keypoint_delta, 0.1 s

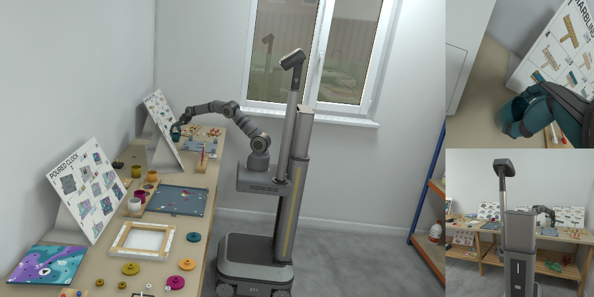R -247 764 2280, 0 100 0, -85 0 52, 45, tips 13 9 105, 17 67 105, 3 67 105. Base. Camera 1625, 3 34 94, 100 -9 0

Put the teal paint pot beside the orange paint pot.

R500455500488500508513500493t501522496i499487498m500491498
